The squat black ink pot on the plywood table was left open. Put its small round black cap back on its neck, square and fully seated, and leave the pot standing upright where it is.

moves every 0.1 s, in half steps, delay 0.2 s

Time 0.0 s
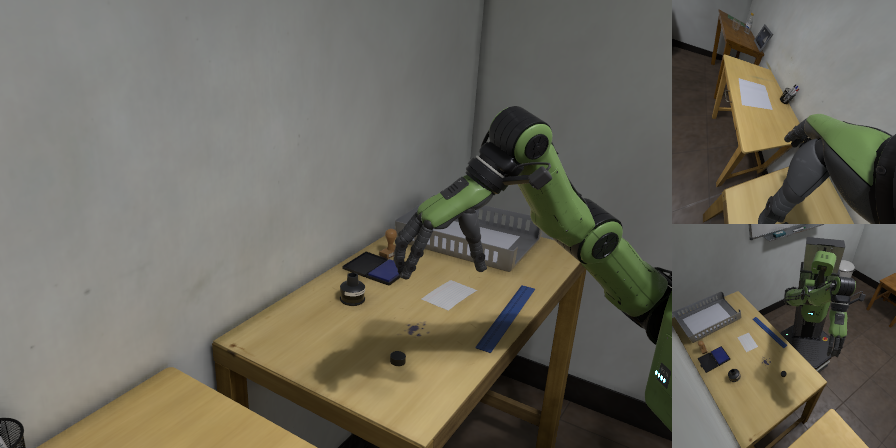C523 R539603456500600500401500484096t515488623i521606624m504606625r487607622e605604493

hold
Rm500498500
Ri498500500m500481499r500489501
Ri496500500m500456485r500458494
Ri495500500m502446462r502437467
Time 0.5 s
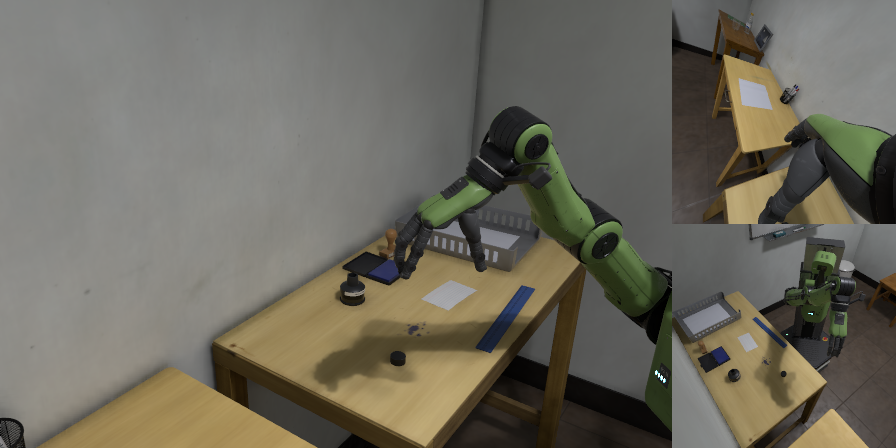C523 R539603456500600500401500484096t515488623i521606624m504604625r487606622e605604493

Rm502461457r503452448
Ri498500500m502484471r502481459
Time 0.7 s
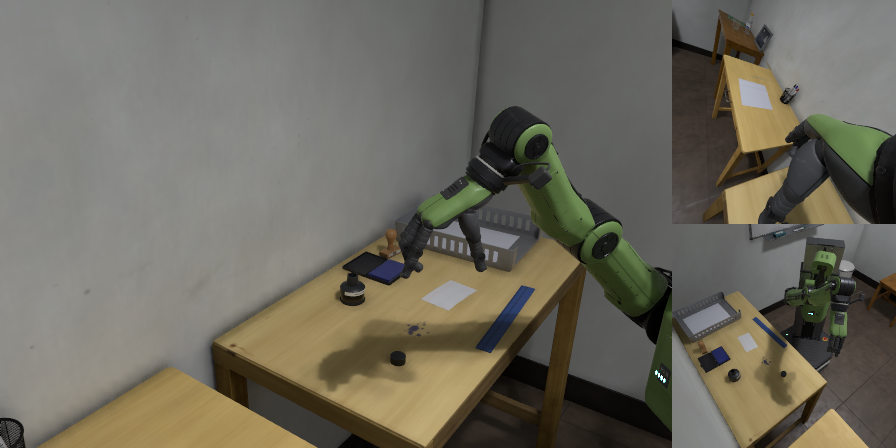C523 R539603456500600500401500484085t515488623i518605624m504570616r487574619e605604493

Rr501497481
Rm500499494r500499493
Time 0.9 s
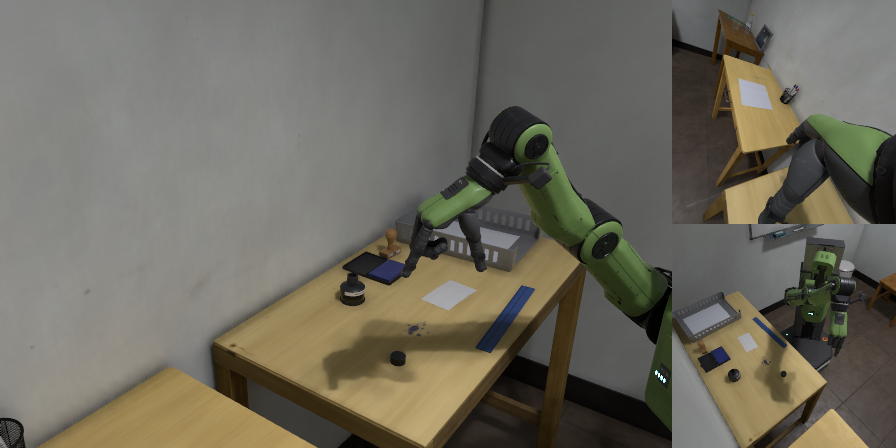C523 R539603456500600500401500484072t515488623i516604624m506545584r490540579e605604493

Rm500500495r500500495
R500498500
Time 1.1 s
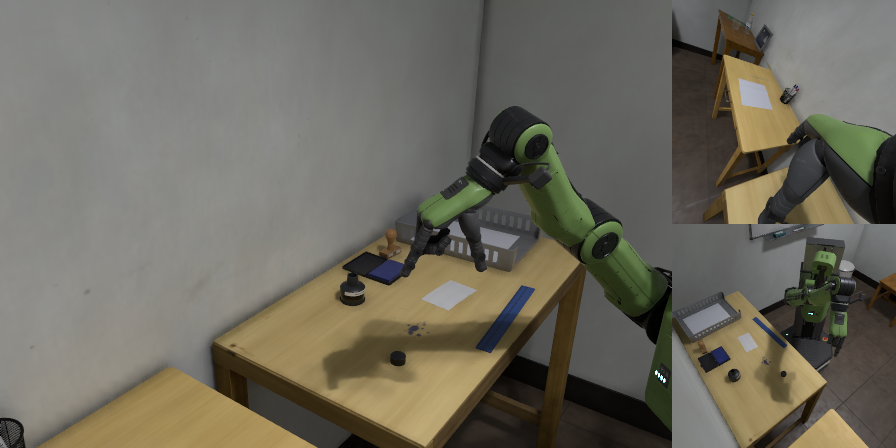C523 R539603456500600500401500484071t515488623i515605624m506543578r490540570e605604493

R500492500e500492500
R500482500e500482500
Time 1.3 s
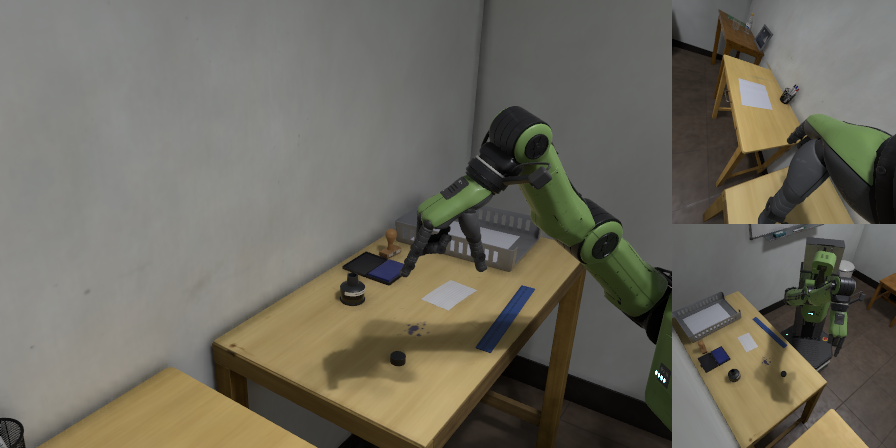C523 R539603456500600500401500484072t515488623i515606624m506543574r490540566e605604493

R500474500e500474500
R500466500e500466500
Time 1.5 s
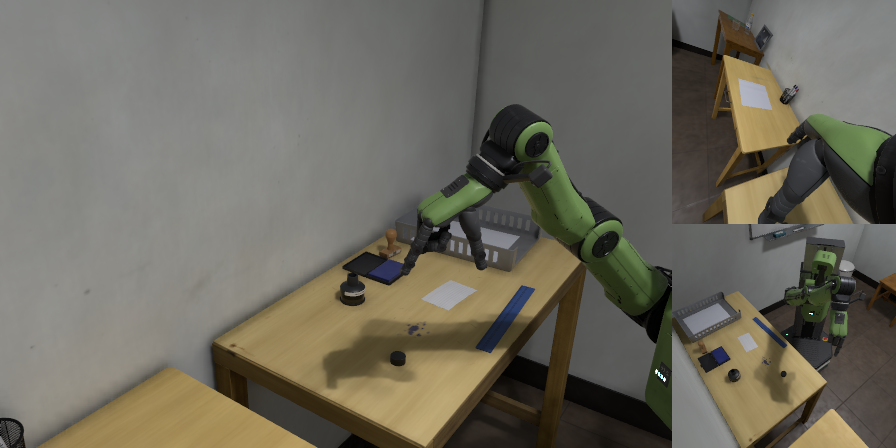C523 R539601456500600500401500484072t515488623i515606624m506543574r490540566e605603493

R500458500e500460500
R499452498e503454501
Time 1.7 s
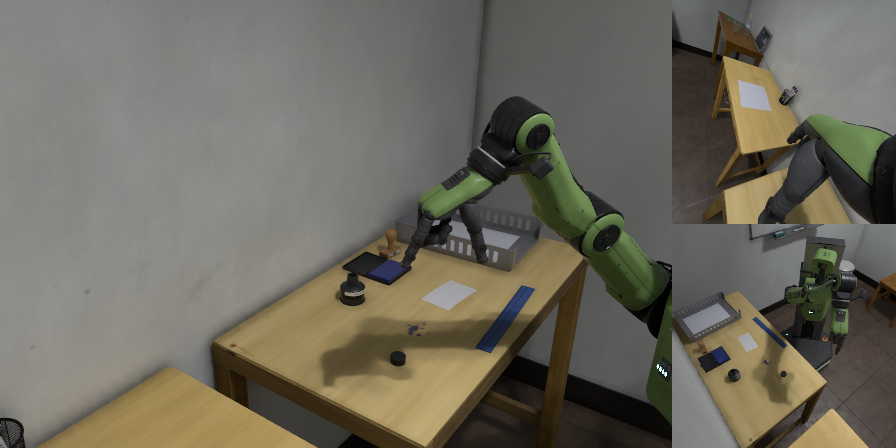C523 R539598456500600500401500484072t515488623i515606624m506543574r490540566e605601493

R499446498e505450502
R499446498e505450502
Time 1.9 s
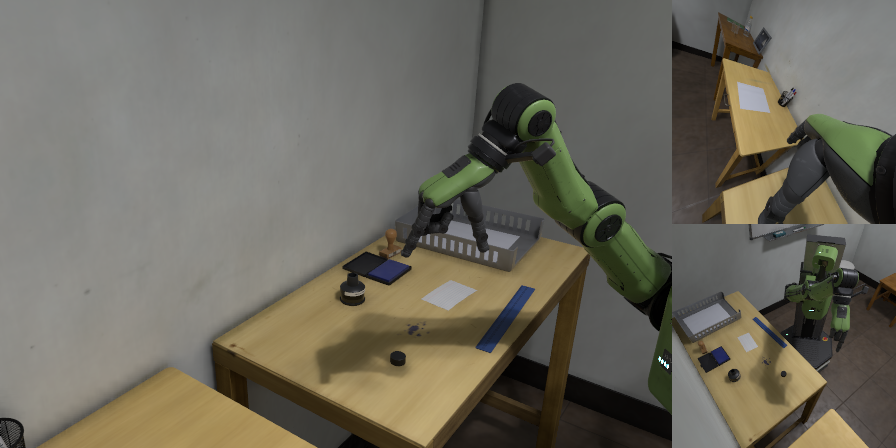C523 R539593456500600500401500484072t515488623i515606624m506543574r490540566e605596493

R499450498e503454501
R497456499e500456500
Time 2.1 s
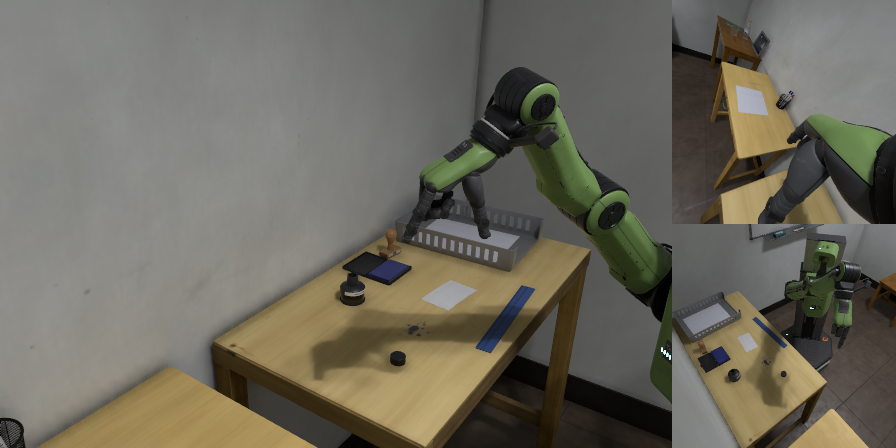C523 R539587456499600500401499484072t515488623i515606624m506543574r490540566e606590493

R497454499e500456500
R499454498e500456500
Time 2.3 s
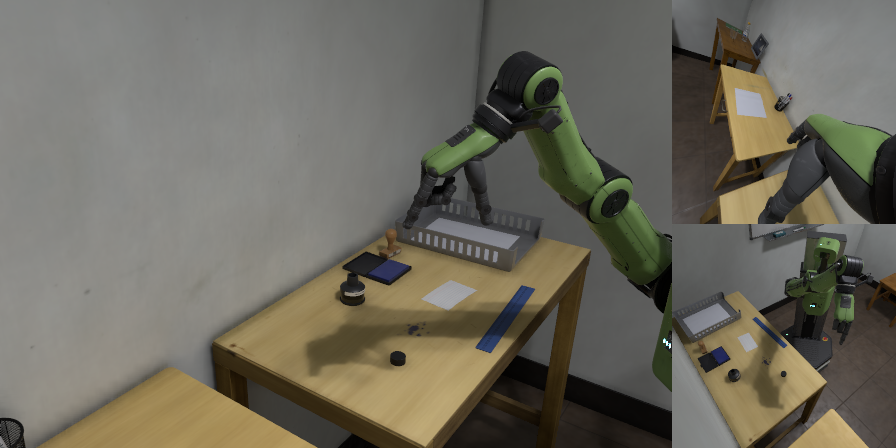C523 R539582456499600500401499484072t515488623i515606624m506543574r490540566e606585493

R499452498e502456499
R499454498e502456499
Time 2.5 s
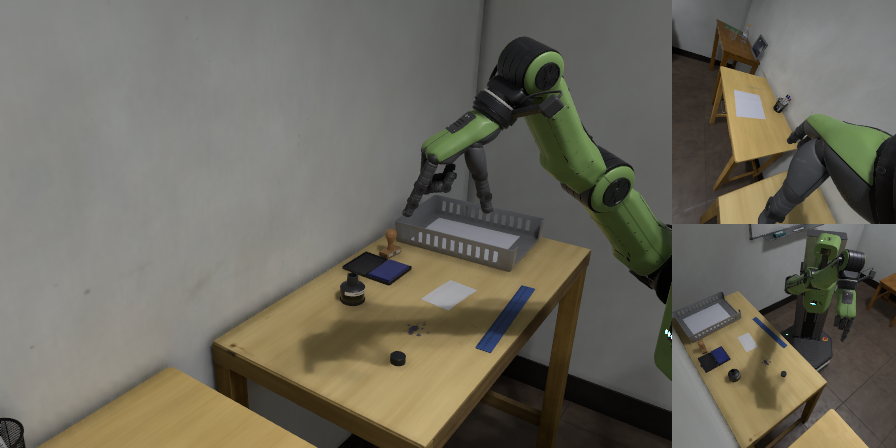C523 R539576456499600500401499485072t515488623i515606624m506543574r490540566e606578493

R497454499e500456500
R497454499e500456500
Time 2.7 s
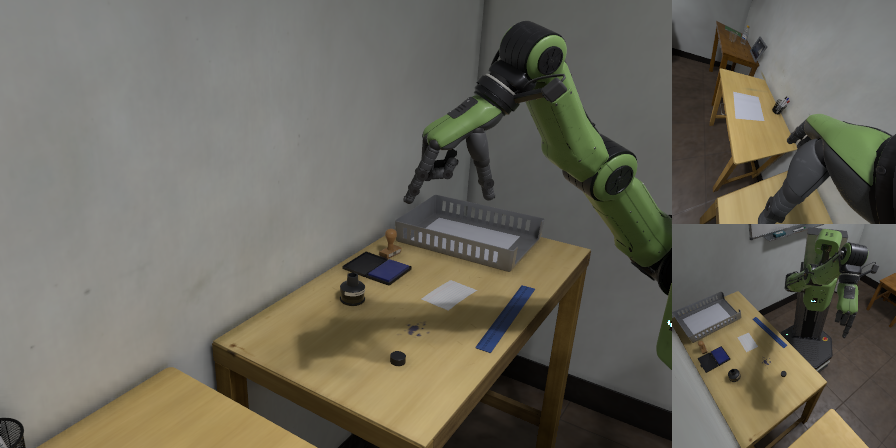C523 R539572456499600500401499485072t515488623i515606624m506543574r490540566e606575493

R497452499e500456500
R499452498e502456499
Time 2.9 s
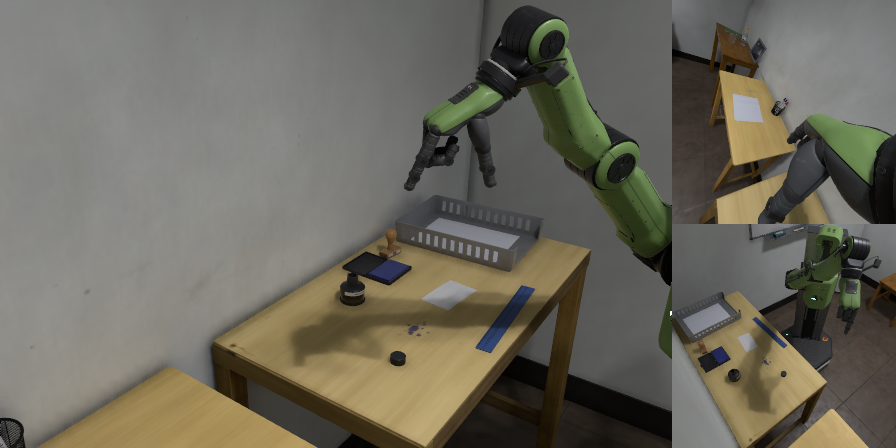C523 R539567456499600500401499484072t515488623i515606624m506543574r490540566e606570493

R499454498e502456499
R499454498e500456500
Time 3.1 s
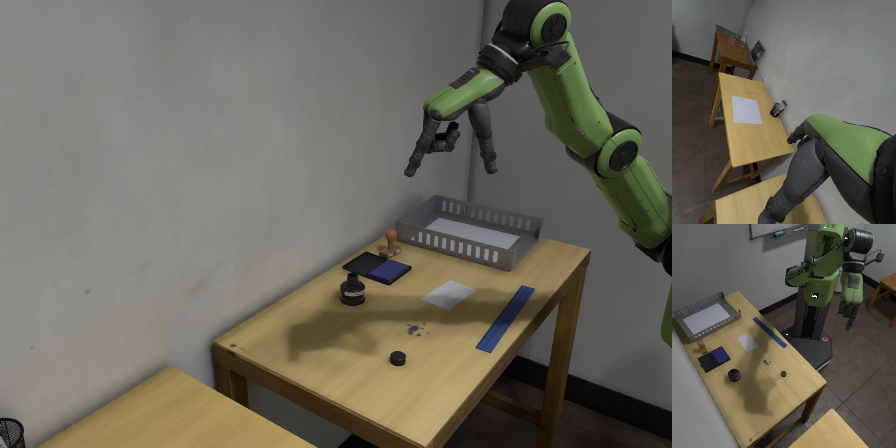C523 R539561456499600500401499484072t515488623i515606624m506543574r490540566e606563493

R499452498e502456499
R499454498e500456500
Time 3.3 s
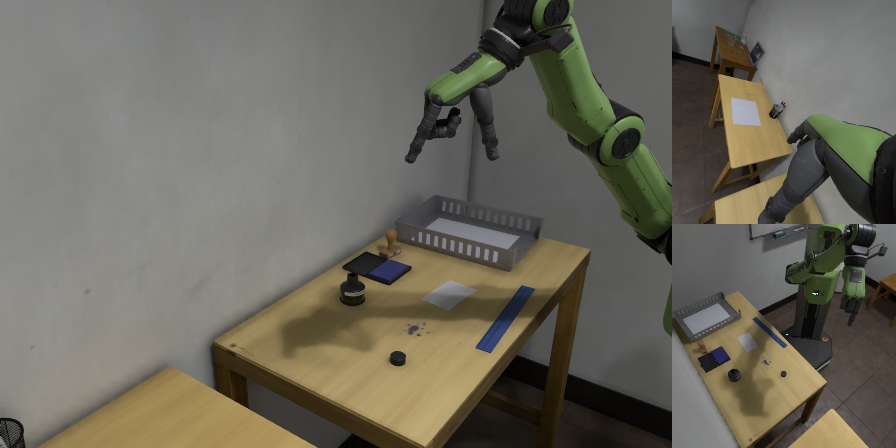C523 R539557456499600500401499485072t515488623i515606624m506543574r490540566e606560493

R497454499e500456500
R497454499e500456500
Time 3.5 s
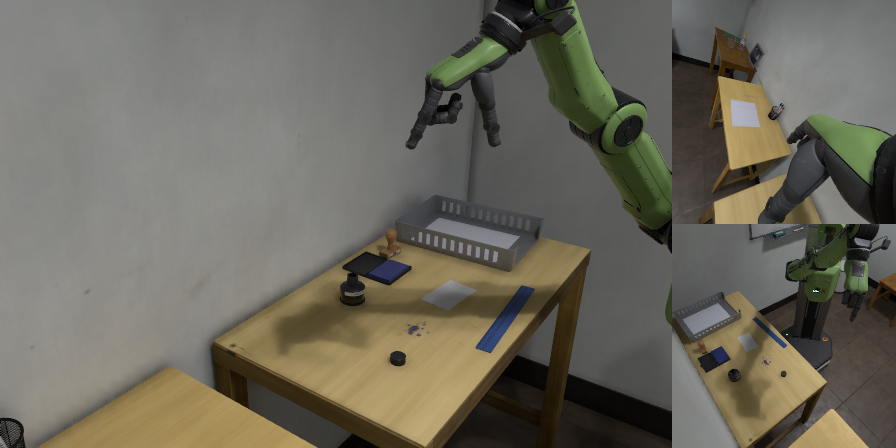C523 R539552456499600500401499485072t515488623i515606624m506543574r490540566e606555493

R499452498e503456501
R499452498e502456499
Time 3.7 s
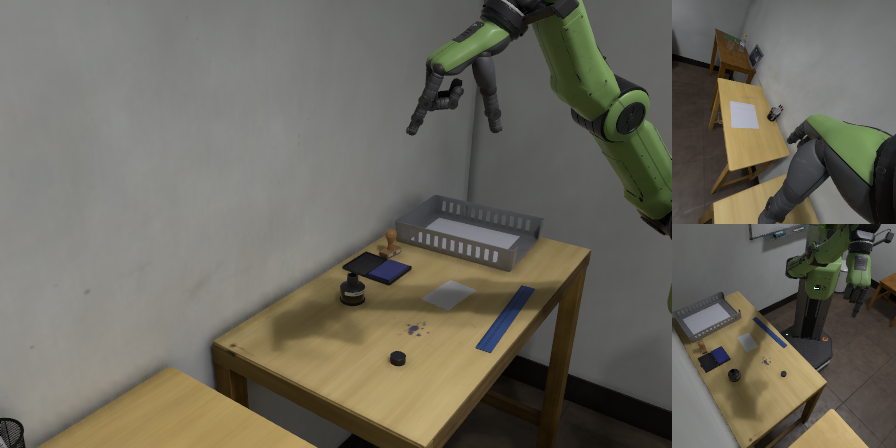C523 R539547456499600500401499484072t515488623i515606624m506543574r490540566e606550493

R499454498e500456500
R497456499e500456500
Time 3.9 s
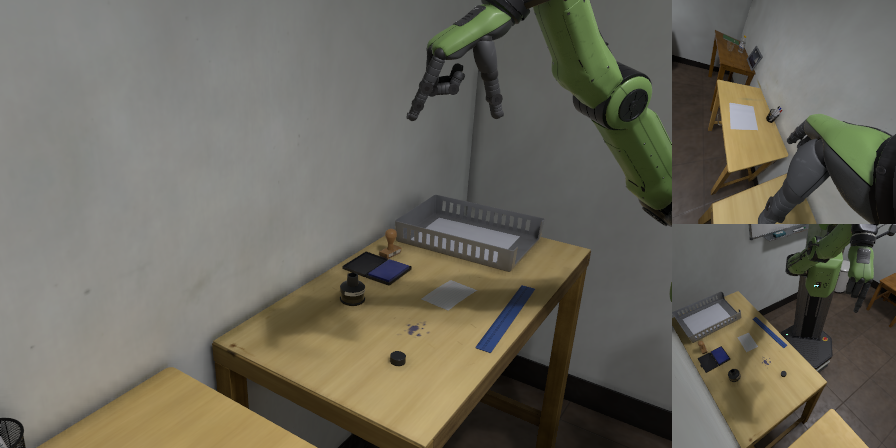C523 R539542456499600500401499485072t515488623i515606624m506543574r490540566e606545493

R497458499e500458500
R499466498e495464498
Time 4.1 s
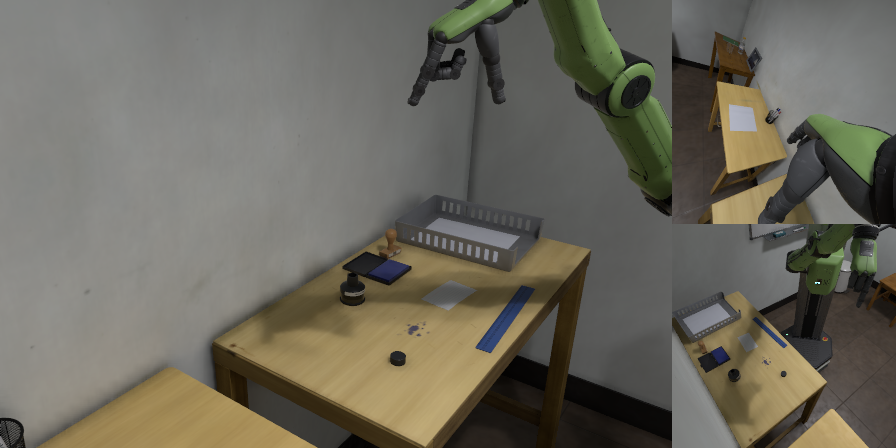C523 R539536456499600500401499484072t515488623i515606624m506543574r490540566e606538493

R500474500e497474499
R500484500e500484500
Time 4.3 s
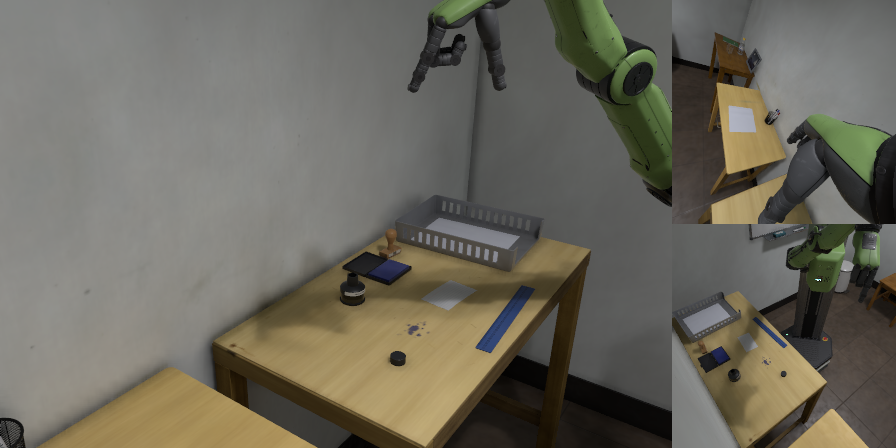C523 R539532456500600500401500484072t515488623i515606624m506543574r490540566e605534493

R500492500
hold
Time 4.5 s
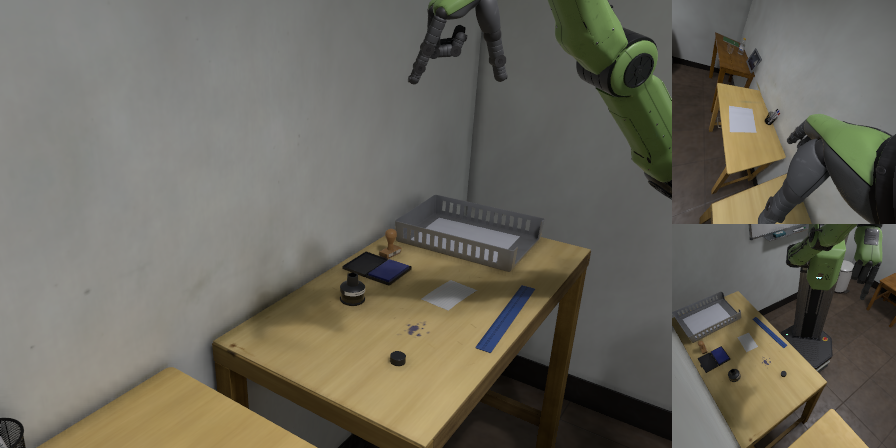C523 R538531456500600500401500484072t515488623i515606624m506543574r490540566e605532493

hold
hold
R482522505501494497500t500506502i500494502
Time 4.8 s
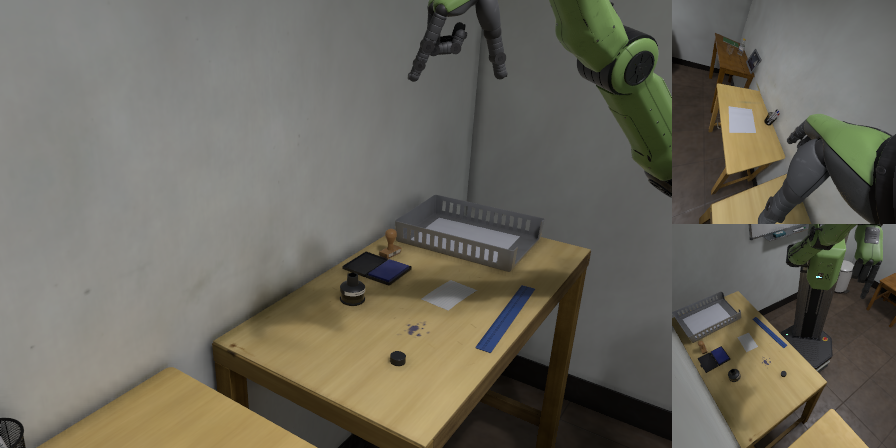C523 R538530456500600500401500484072t515488623i515606624m506543574r490540566e605532493

R463548512503486496500t500512502i500489502
R447572516503482496500t500511501i500488501
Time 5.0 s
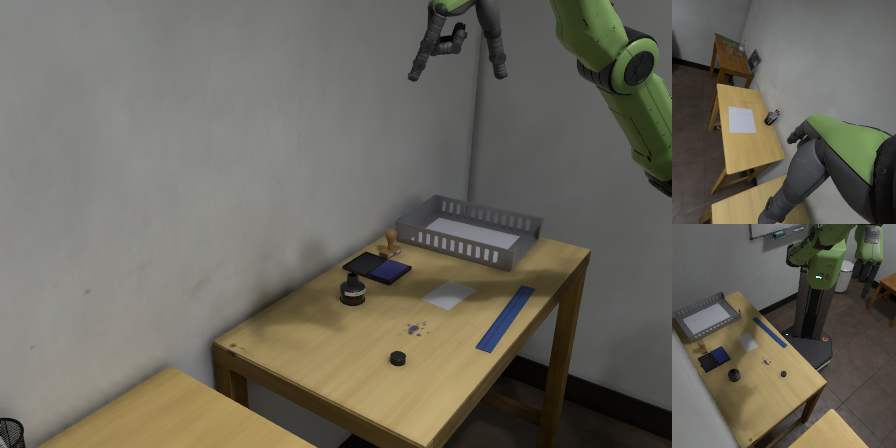C523 R538531456500600500401500484071t515488623i515605624m506543574r490540566e605532493

R444586520503480496500t500511500i500489500
R450592521503478498500t500509499i500490499
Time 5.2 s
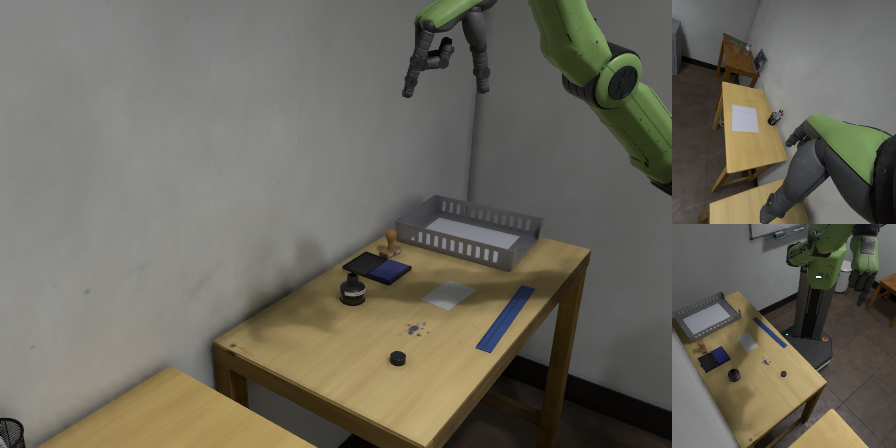C523 R533537458501600501403502477058t515497625i515596626m506543574r490540566e600537493

R457592522504480503500t500510500i500489500
R463592523503480505500t500511500i500488500
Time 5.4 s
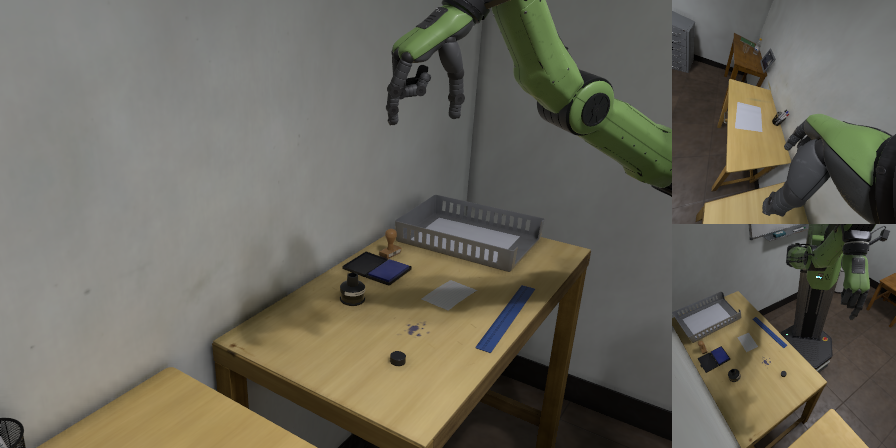C523 R527547460502600502405503470049t515503625i515589626m506543574r490540566e593548494

R466596526505482504500t500511500i500495500
R473596529505482504500i500495500
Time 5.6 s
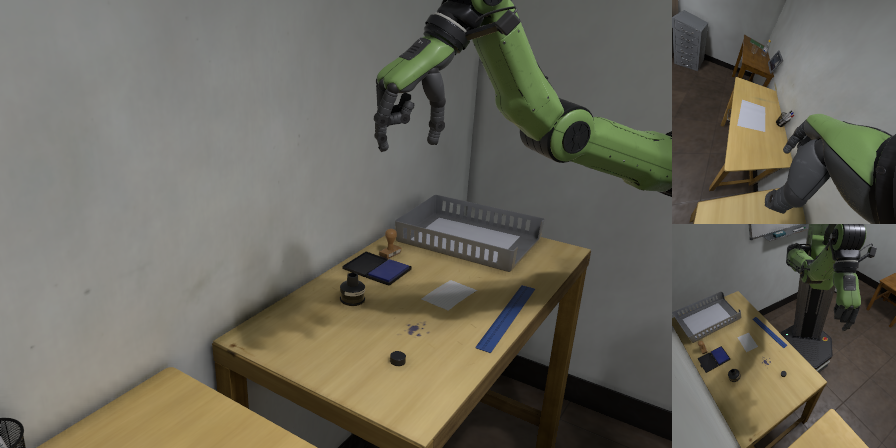C523 R523557462501600504407502463039t515509625i515582625m506543574r490540566e587560495

R481598531504484507500t500502499i500494499
R489598534505484509500t501513498i502481497m500500498r500500498
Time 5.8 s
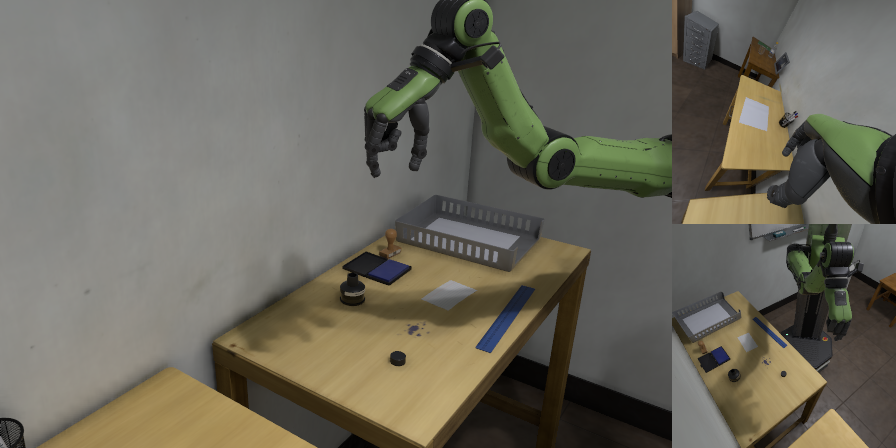C523 R519568465499600505410501456030t515516625i515578625m506543574r490540566e583571496

R494598535507484508500t500502500i500497500m500501500r500500499
R500596537508486507500t500498501i499506501m500500501r500500501
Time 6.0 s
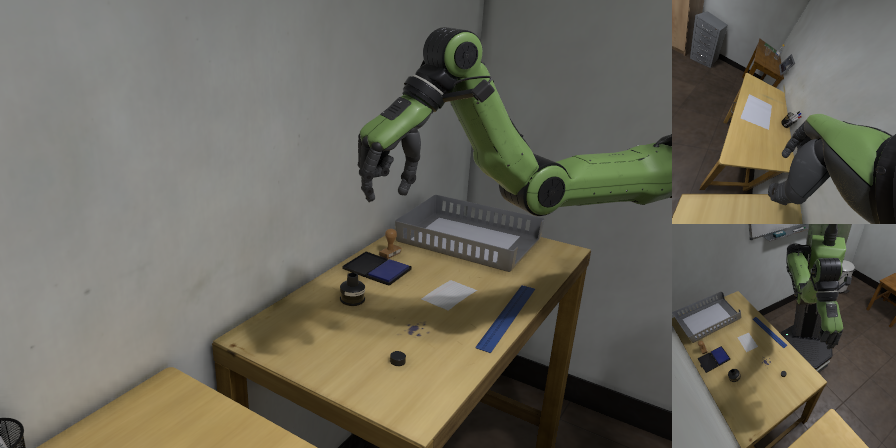C523 R517579469495600507413499451025t515518624i516573625m506543574r490540566e581584497

R505596538508486507500t499495501r500500501
R510596538509488509500
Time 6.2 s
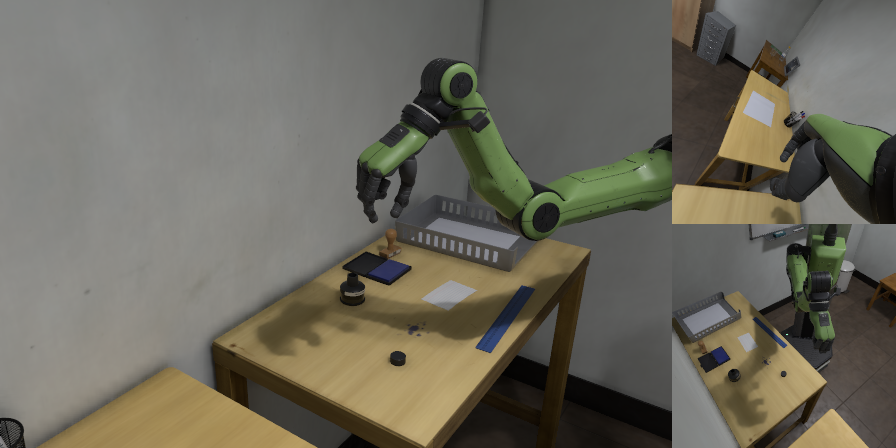C523 R517590473491599509416497445018t516523624i516568625m506544573r490540565e582596498

R510598538509488509500
R512598537511488508500
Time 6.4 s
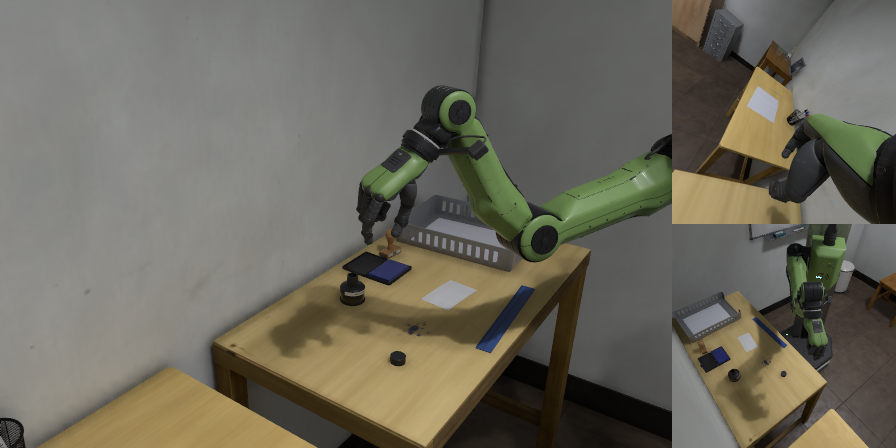C523 R517601477487598512419496441025t515519625i515574625m506543574r490540566e583607500

R513598536512488509500
R514598538512490509500
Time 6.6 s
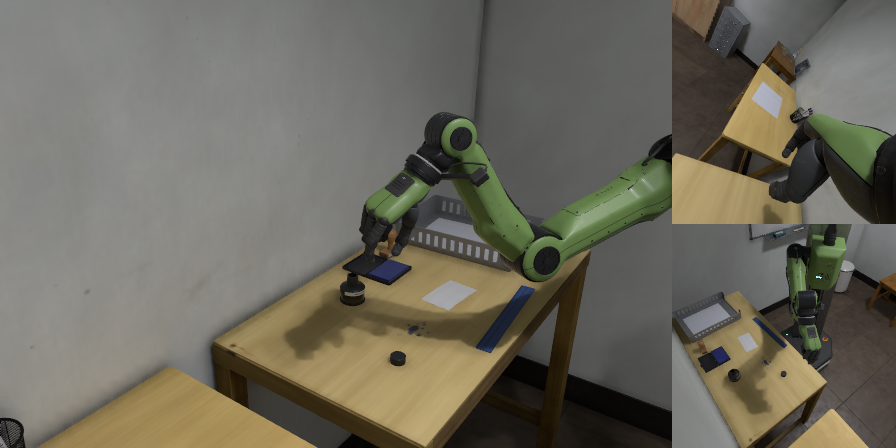C523 R518611482483597514422496438025t515519625i515575625m506543574r490540566e586618502

R516596537512490509500
R518598536513490511500
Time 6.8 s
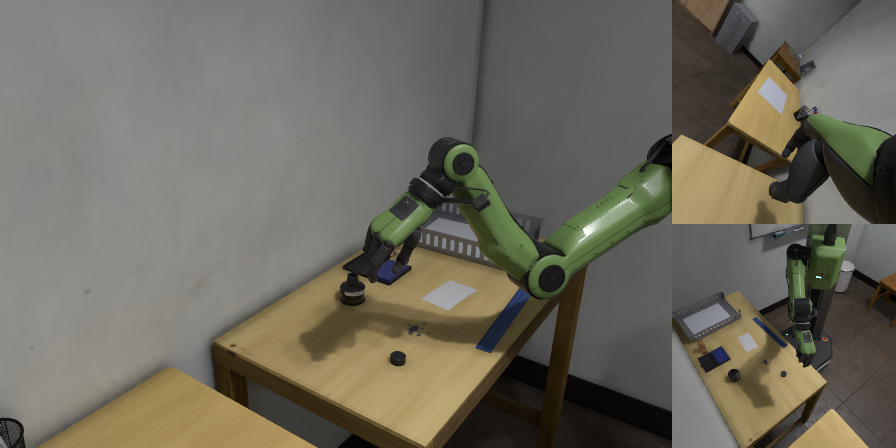C523 R520622486479596518425496434025t515519625i515575625m506543574r490540566e591628504

R518598536514490513500
R518598536515492510500
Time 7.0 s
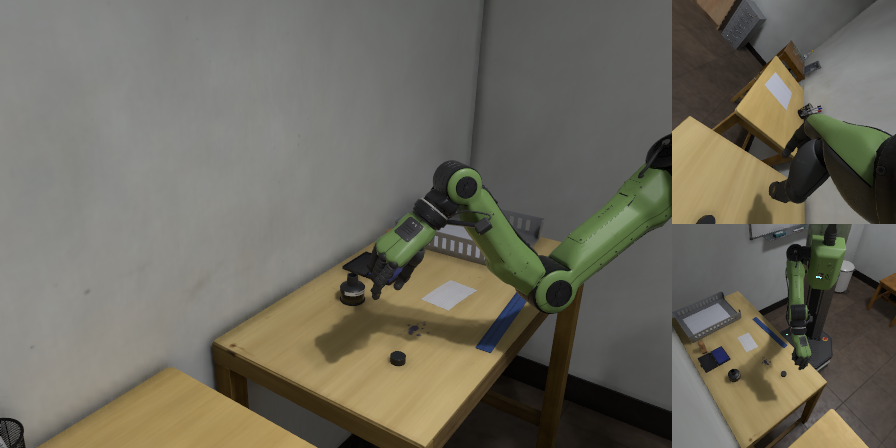C523 R521633490474594522428496431025t515519625i515575625m506543574r490540566e596637506

R520598537515492510500
R521596534516492512500
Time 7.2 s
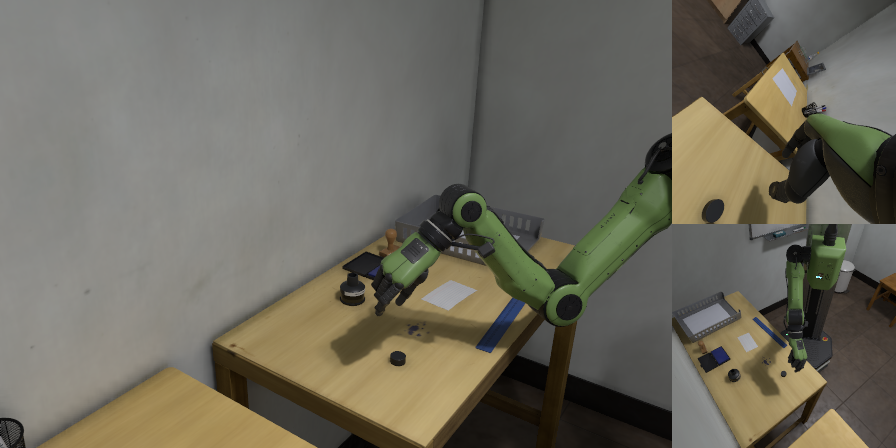C523 R523644494469591526430496428025t515519625i515575625m506543574r490540566e603646509

R522590531516492512500
R519574526512494509500
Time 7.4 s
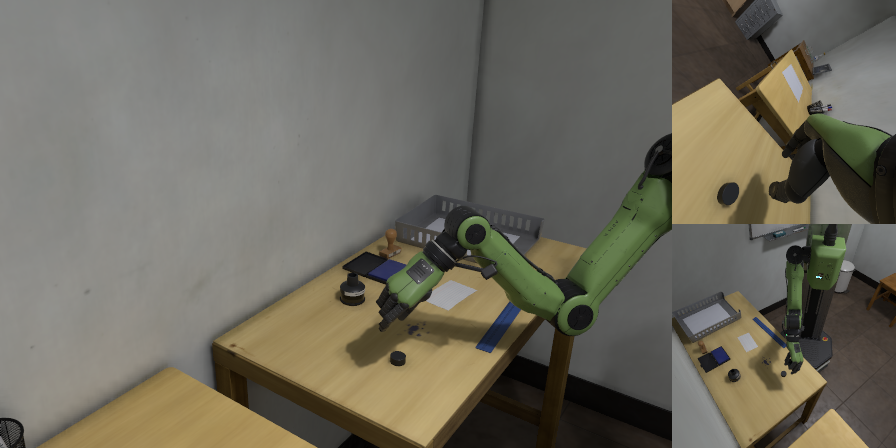C523 R525655498464588530433498426025t515519625i515575625m506543574r490540566e611653512

R514554522508496507500
R507530512506498503500
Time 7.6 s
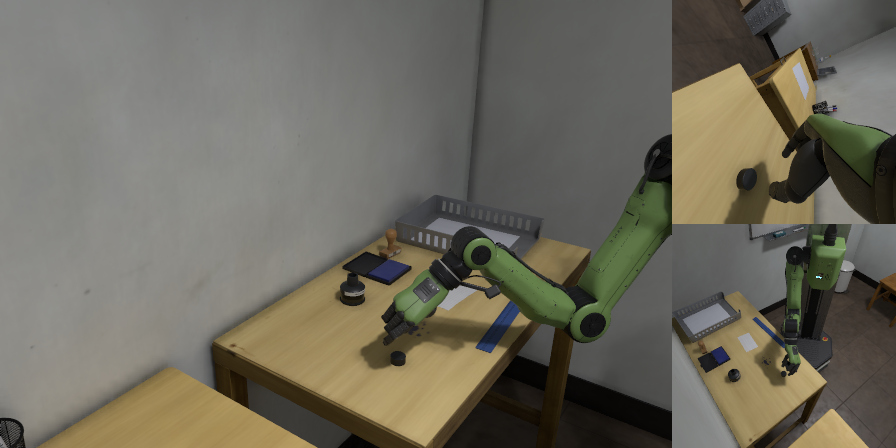C523 R527664501459585534435499424025t515519625i515575625m506543574r490540566e619659515

R502510503
hold
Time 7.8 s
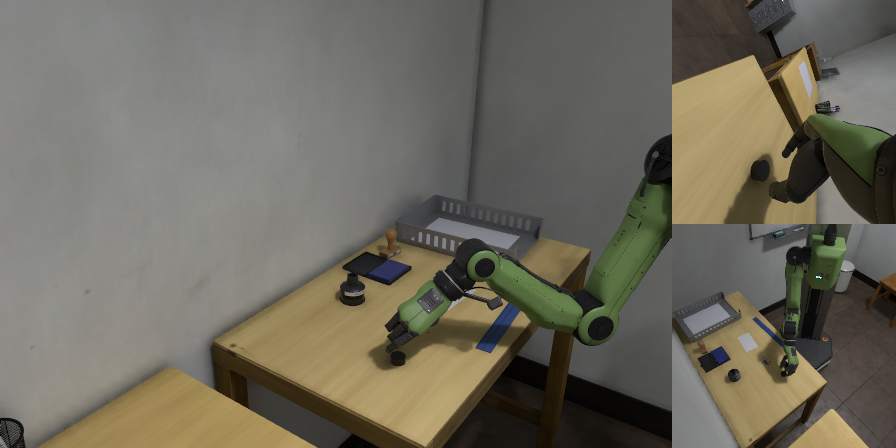C523 R529669504457583536436500423025t515519625i515575625m506543574r490540566e624662517

hold
R500518500
R499534503
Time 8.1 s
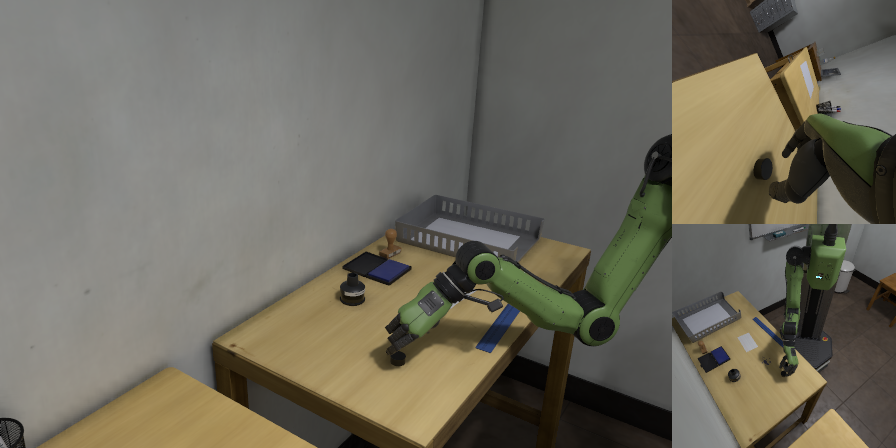C523 R529670504457583536436500423025t515519625i515575625m506543574r490540566e625663517

R501534502500502500500
R500526500
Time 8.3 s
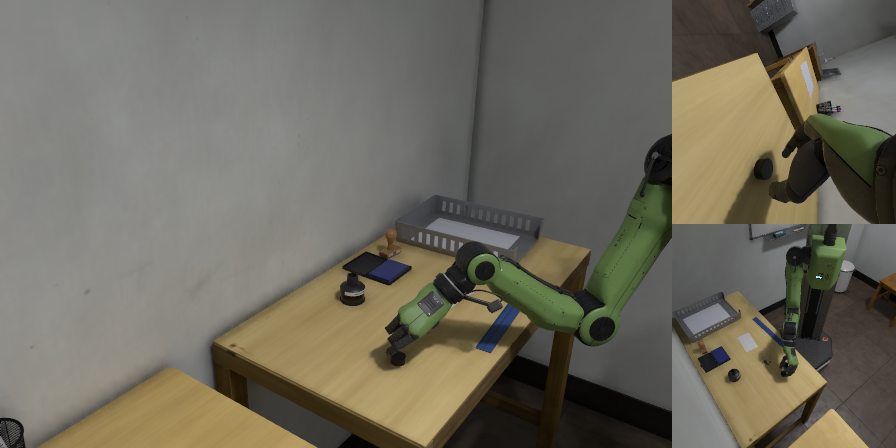C523 R529671504457583536436500423025t515519625i515575625m506543574r490540566e625663517

R500514500
hold
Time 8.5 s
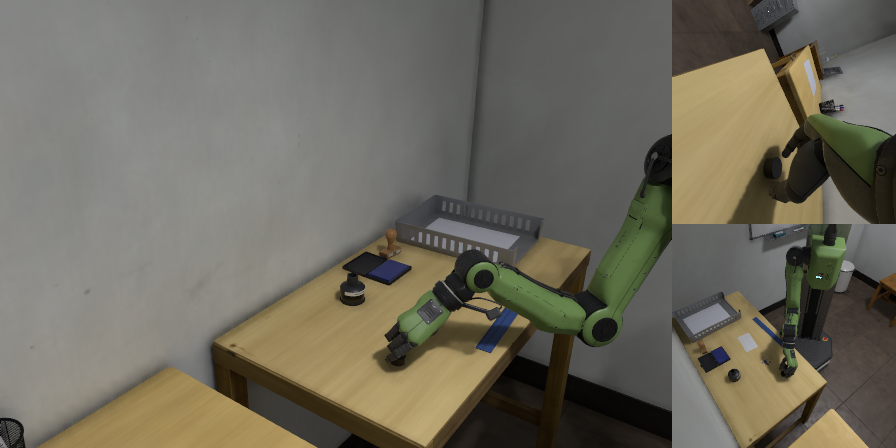C523 R529675504457583536436500423025t515519625i515575625m506543574r490540566e627664518

hold
hold
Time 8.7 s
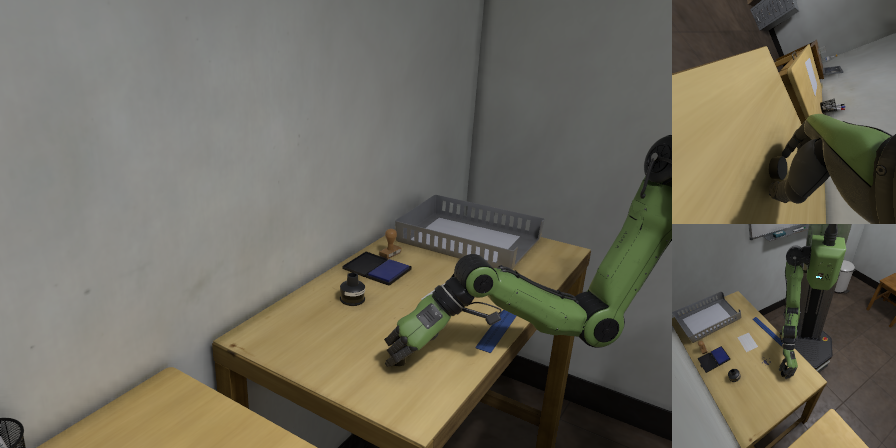C523 R529677504457583536435500424025t515519625i515575625m506543574r490540566e628664518

Rt500510500i500492500
Rt500512500i500488500
Rt500502500i500496500
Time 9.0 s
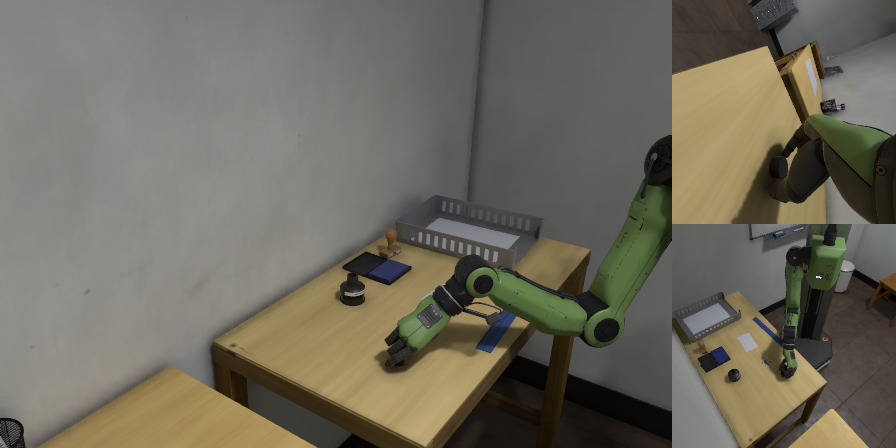C523 R529677504457583536435500424025t515519625i515575625m506543574r490540566e628664518

Rt501509498i501491498m500500499r500500499
Rt502521493i503481493m500500497r500500497
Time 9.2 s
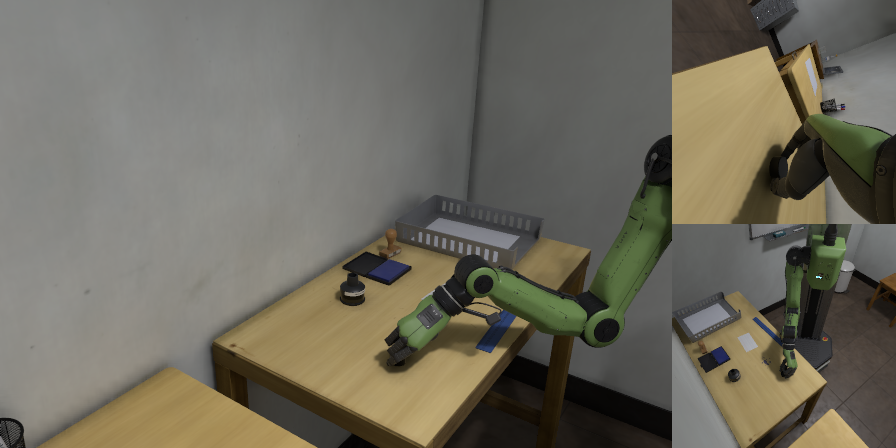C523 R529677504457583536435500424015t515526625i515569626m506543574r490540566e628664518

Rt503530488i504472489
R497490504500502500500t503529489m500500497r500500497
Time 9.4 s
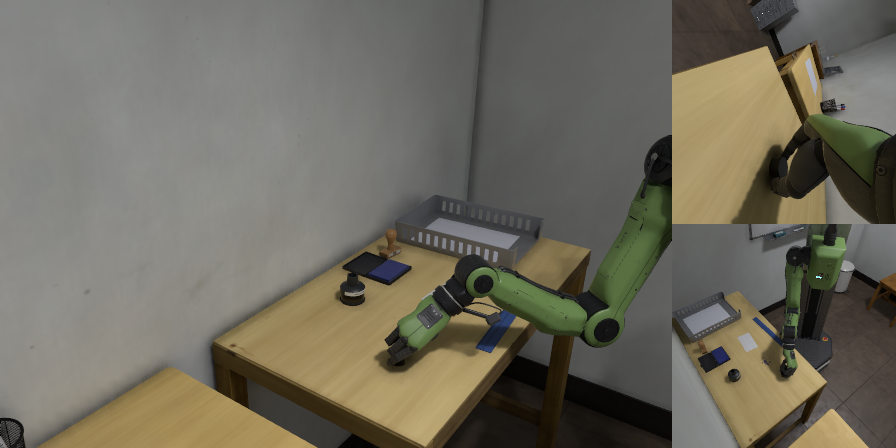C523 R529677504457583536435500424014t515527624i515568625m506543574r490540565e628664518

R493474513500504500500i505473490m500500497r500500497
R488460532500510500500m500500497
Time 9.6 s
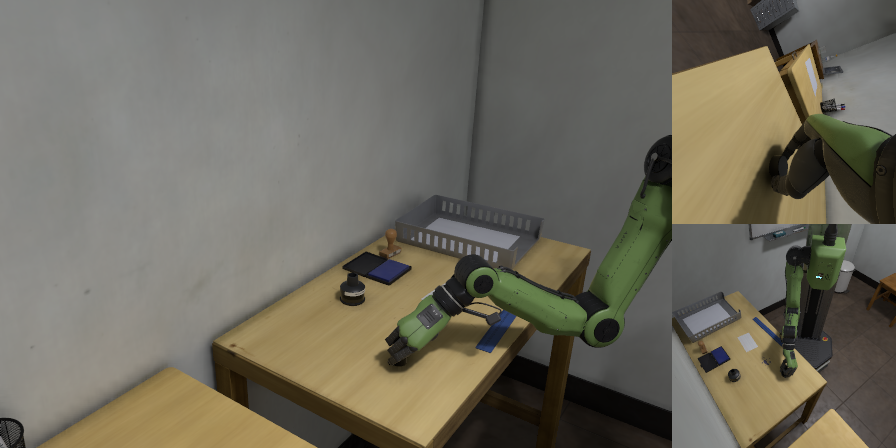C523 R529677504457583536435500424012t515529624i515567625m506543572r490540563e628664518

R479454553500516500500m500500497r500500497
R474456569500520500500
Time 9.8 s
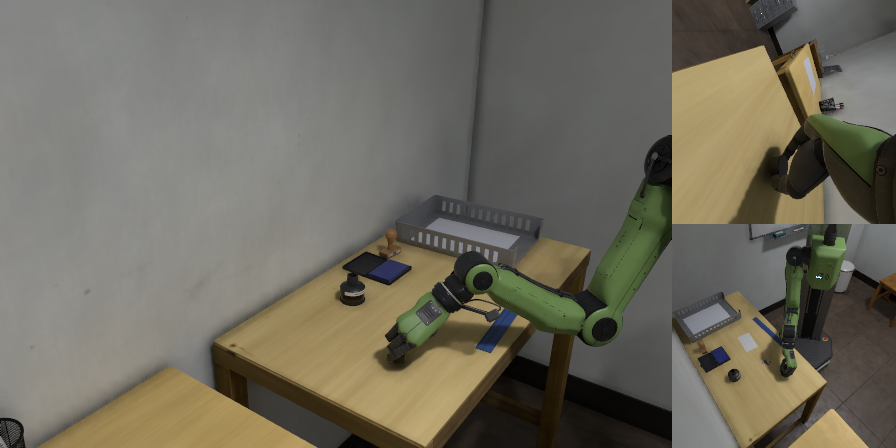C523 R528673506458583537434500425011t516529624i515567625m506543569r490540561e625663520

R470462578500524500500t502527490i504472489m500500497r500501497
R468466582500526500500
